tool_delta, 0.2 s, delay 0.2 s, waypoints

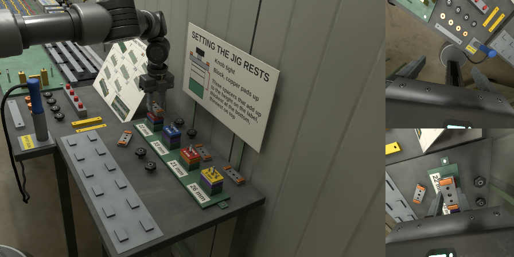R -74 584 1047, 0 100 0, 84 0 54, 32. L -630 334 1094, 0 100 0, 79 0 -61, 110. Base. Camera 683, 5 53 84, 100 -10 0

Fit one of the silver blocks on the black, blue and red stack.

R500500511500500500488 L500500500
